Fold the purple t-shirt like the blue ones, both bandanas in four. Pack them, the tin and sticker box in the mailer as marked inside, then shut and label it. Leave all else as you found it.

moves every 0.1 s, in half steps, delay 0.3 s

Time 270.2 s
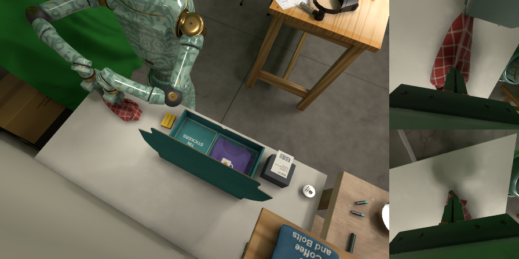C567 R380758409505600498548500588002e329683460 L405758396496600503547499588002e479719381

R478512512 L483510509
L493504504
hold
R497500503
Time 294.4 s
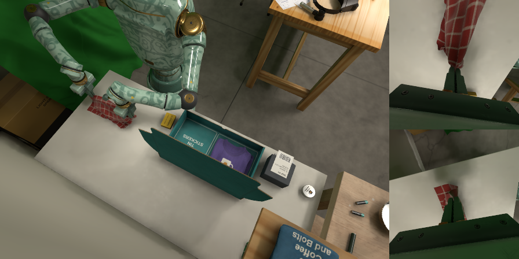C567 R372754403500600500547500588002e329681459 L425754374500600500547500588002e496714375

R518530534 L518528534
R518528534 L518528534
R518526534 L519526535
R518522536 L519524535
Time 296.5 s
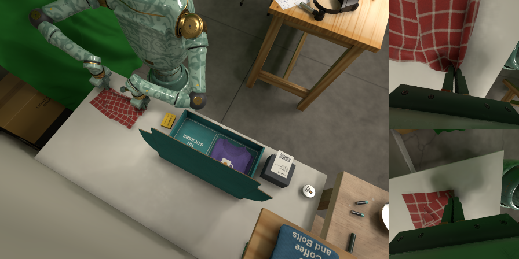C567 R383769424500600500547500588002e327690464 L436770395500600501547499588007e507727382

hold
hold
R501498501500500500506 L501500501499500501507
hold
L500498500
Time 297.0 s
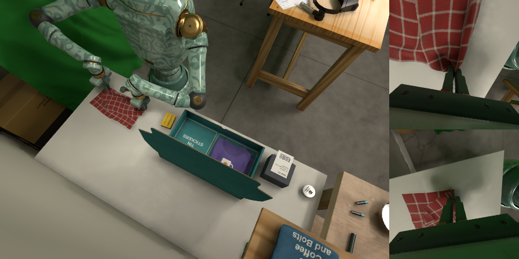C567 R383769424500600500547500588008e327690464 L436770395500600501547499588007e507727382

hold
R500500500500500500507 L500498500500500500507
hold
hold
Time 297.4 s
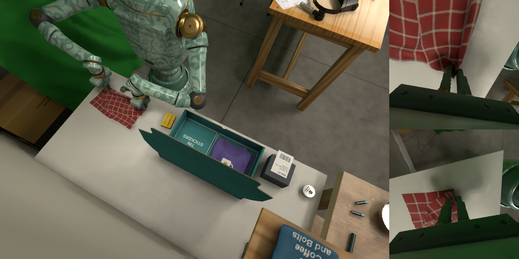C567 R383769424500600500547500588014e327690464 L436770395500600500547500588014e507727382

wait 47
R499494501 L501494501
R499486501 L501486501
R499474501500500500504 L503476500499500499504
R497464503 L503464500
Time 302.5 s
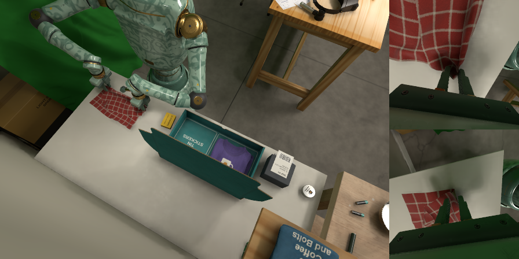C567 R383769424500600500547500588021e327690464 L436769395500600500547500588021e507727382

R497458500500500500504 L501458499500500500506
R499456499 L501456499
R498456493501500501504 L498456493500500500504
R497458486 L493458487
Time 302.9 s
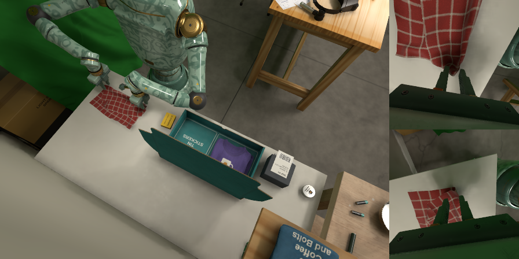C567 R382763424500600500547500588029e326686465 L437763395500600499547501588028e506723379

R497462477500500500503 L490460482501500499503e487474488
R495462470 L487460476
R494464466500500500503 L482462472500500500503
R495468462 L481466471
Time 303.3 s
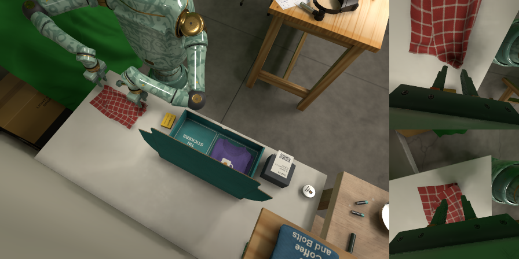C567 R381753422500600500547500588036e326680465 L436754392500600499547500588035e505715375

R495474465 L484472474499500501500
R498480473 L488480478
R500488486 L493488487
R500496494 L497494494
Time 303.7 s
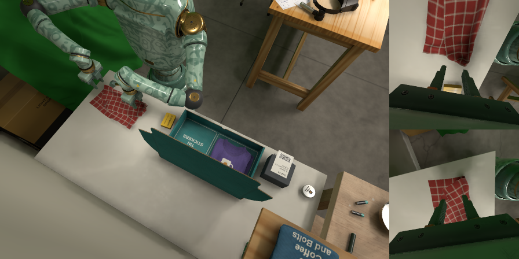C567 R380746413500600501547499588039e329674461 L432746386500600500547500588038e501708372

L500498500500500500503
hold
hold
hold
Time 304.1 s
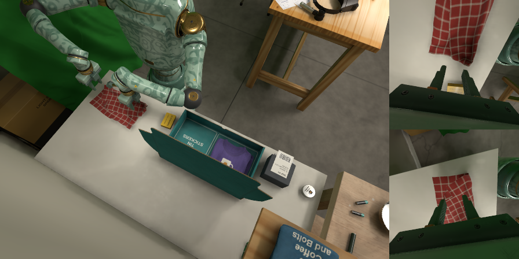C567 R380744411500600501547499588039e329674460 L430744384500600499547500588038e500707372

hold
R491504497 L494504494
R483512495 L488512486
R476520491 L481522476
R471528489 L475528471
R470534488 L475532471e478536515
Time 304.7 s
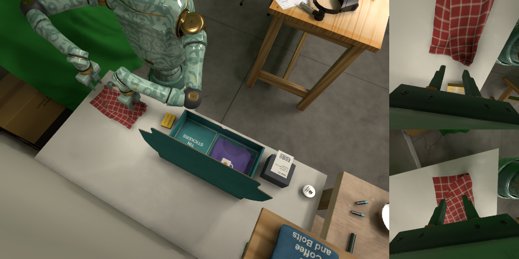C567 R379745410500600500547500588039e329675461 L430745383500600500547500588041e499708372

R471536489499502501500 L475536474
R476538491 L480542478
R480540495 L484542482
R484542496 L490542488
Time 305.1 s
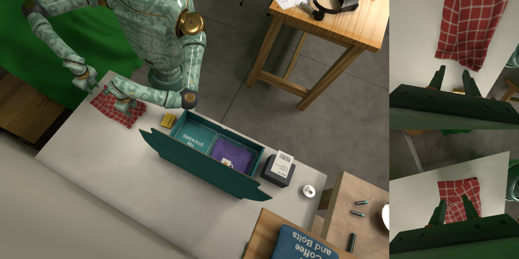C567 R373751408500600501547499588039e328679462 L425750377500600500547500588041e496713374

R489542497 L493544490
R496542499e503520497 L496546493
R497542500e504520496 L497544497
R497532500 L499534499
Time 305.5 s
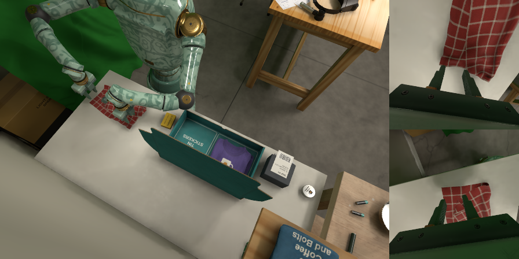C567 R368760406500600500548500588039e327685463 L421760373500600500547500588041e492720378

R499522501 L500524500
R500510500 L500512500500500500500
hold
R501500501 L501498501500500500497
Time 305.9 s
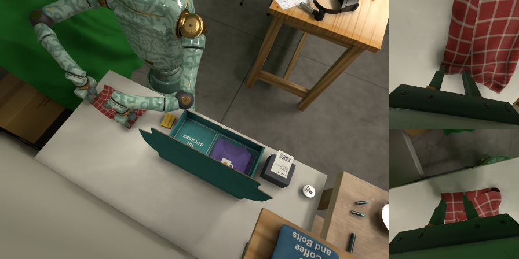C567 R367769406499600500548500588039e328689462 L420769372500600500547500588041e492726381

L501498501500500500496
L500500500500500500490
hold
L500498503500500500510
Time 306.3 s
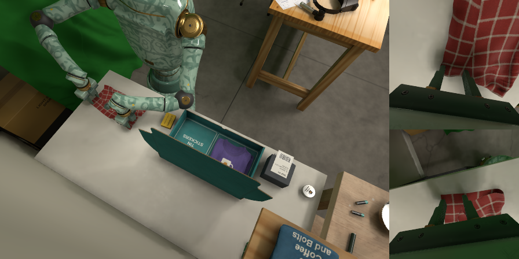C567 R367770406499600500548500588039e328690462 L420771372500600500547500588040e492727382

hold
hold
hold
R500500500 L500502500
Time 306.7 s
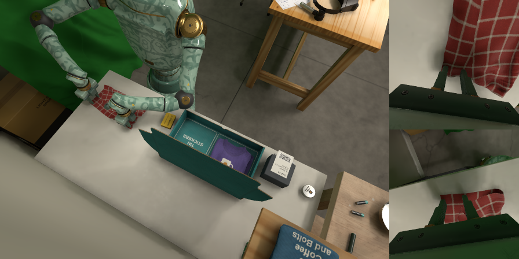C567 R367770406499600500548500588039e328691462 L420771372500600500547500588040e492727382

R500502500 L500504500
R501504501 L501506501
R501506501 L501506501
R500506500 L500506500
R500506500 L500506500
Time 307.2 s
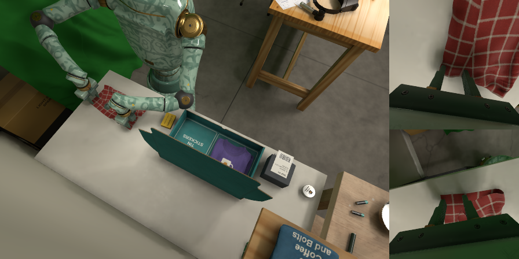C567 R367771406499600500548500588039e328691462 L420771372500600500547500588040e492727382

R500506500
hold
R500508500
R500506500
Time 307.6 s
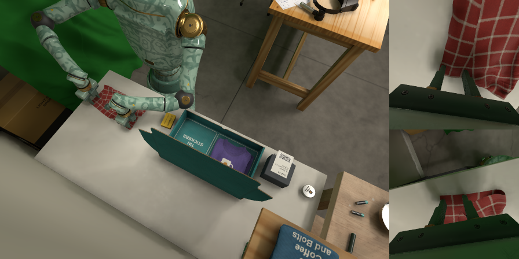C567 R367772406499600500548501588038e329691462 L420772372500600500547500588040e492727383

hold
hold
R500506500501500499497 L501506501500500500496
hold
R500506500500500500500
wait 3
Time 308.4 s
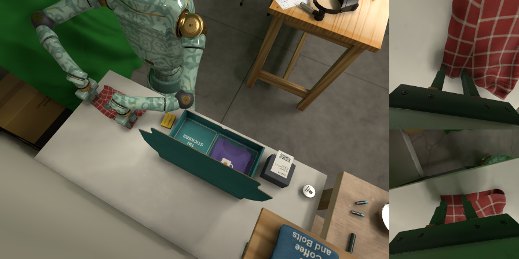C567 R367772406500600500547500588035e329692462 L420772372500600500547501588036e492727383

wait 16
L500508500
hold
hold
L503506500
hold
hold
hold
hold
hold
L500508500
hold
hold
L500506500
hold
hold
hold
R501506501500500500496 L501506501500500500496
hold
hold
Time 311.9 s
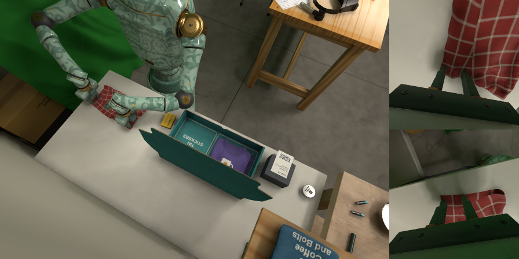C567 R367772406500600500547501588036e329692462 L420772372500600500547500588036e492727383

R499506501
R499506501501500499497 L501506499501500499497
hold
L501508501500500500500
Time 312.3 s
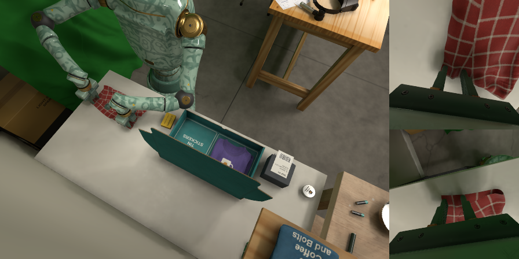C567 R368772406500600499547501588032e328692462 L420772372500600500547501588032e492727383

R500508500 L501508501
R500508500501502501496 L501506501500500500496
hold
R500506503500500500500
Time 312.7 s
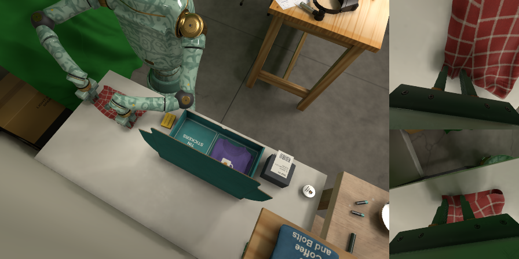C567 R367772406500600500547500588029e328692462 L420772372500600500547500588029e492727383

hold
R499506501501500499497 L500508500501500499496
hold
L503506500
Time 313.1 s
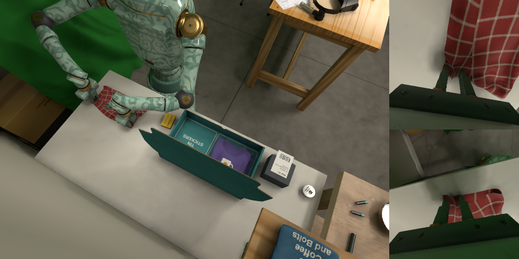C567 R368772406500600499548501588025e328692462 L420772372499600500547501588025e492727383

hold
R499508501
L500506500
R499506501
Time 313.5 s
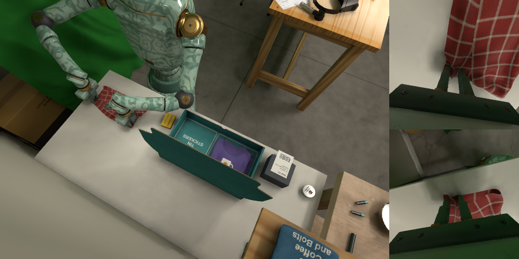C567 R368772406500600500548500588022e328692462 L420772372500600500547500588021e492727383

hold
L501508501
hold
L500506500
R499508501
hold
hold
R499506501
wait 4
R499508501
hold
hold
R499506501 L501508501
hold
L501506501
R499508501
hold
R499506501
L500508500
hold
L501506501
hold
R499508501
